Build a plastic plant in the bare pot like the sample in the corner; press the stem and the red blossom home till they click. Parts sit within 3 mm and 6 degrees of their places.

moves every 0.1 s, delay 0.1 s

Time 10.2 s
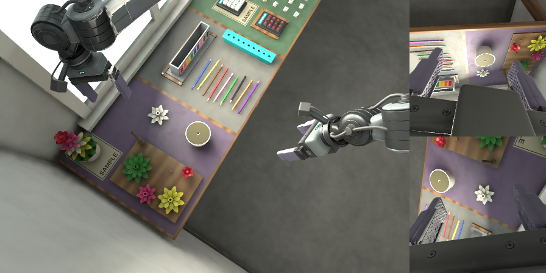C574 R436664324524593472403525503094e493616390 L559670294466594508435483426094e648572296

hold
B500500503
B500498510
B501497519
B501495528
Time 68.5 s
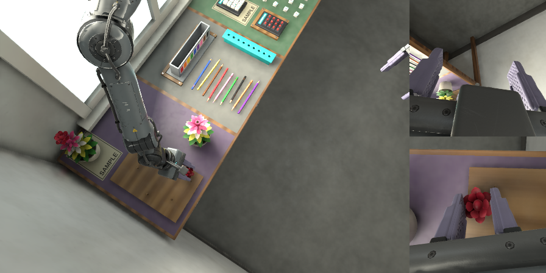C574 R487733281551584482467500406035e450605330 L639670338476594476529483406094e684571415

R498468499
R500461501
R501454503500501499500
R502450507500502499500
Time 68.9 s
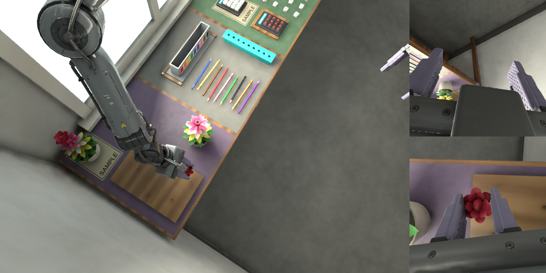C574 R487718281551584482466500406035e436590330 L638670338476594476529483406094e684571415

R503449509500502499500
R504449510500502499500
R505451515501503500500
R506455522501504500500
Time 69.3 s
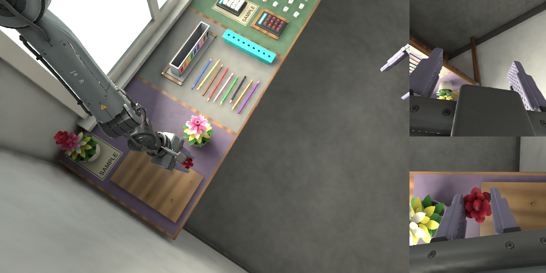C574 R488695285550584480463499407035e424570330 L638670338476594476529483406094e684571415

R509470533500508499500
R512486543500512499500
R513497548500514499500
R512503545500513499500
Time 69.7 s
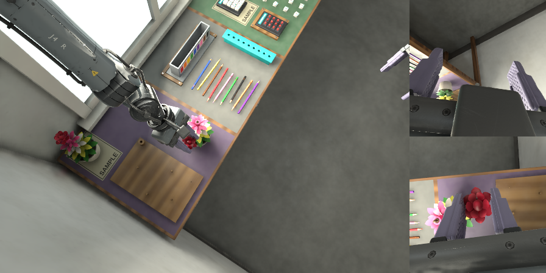C574 R492684301547584473450500413035e420562333 L638670338476594476529483406094e684571415

R509504535500510500500
R507503523500506500500
R503502512500503500500
hold
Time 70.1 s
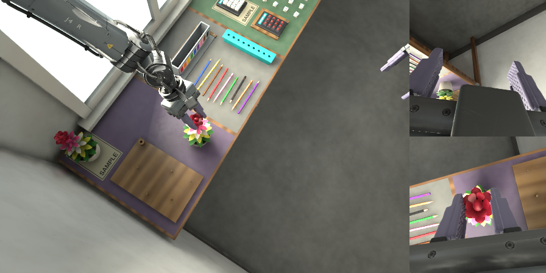C574 R496685315543584467439500421036e420566335 L638670338476594476529483406094e684571415

hold
hold
hold
hold
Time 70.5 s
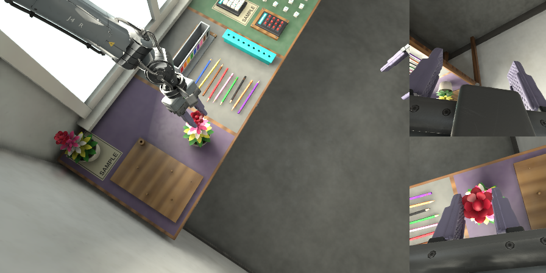C574 R495685315543584467439500421039e420566335 L638670338476594476529483406094e684571415

R501503500
R501507500
R500510500
R499511500
